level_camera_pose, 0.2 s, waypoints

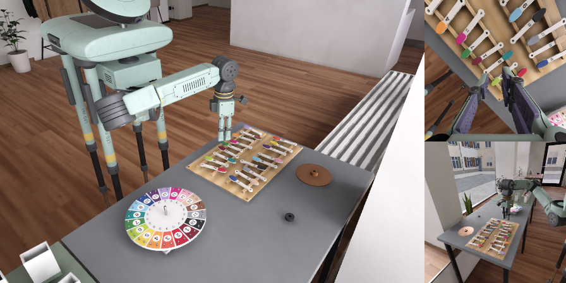R 36 572 914, -1 100 1, 22 1 -97, 24. Base. Camera 690, 0 55 83, 100 1 0
R509643479499600501522501403024 B500500500

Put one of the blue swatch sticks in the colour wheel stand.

R513652462500600500458500409024
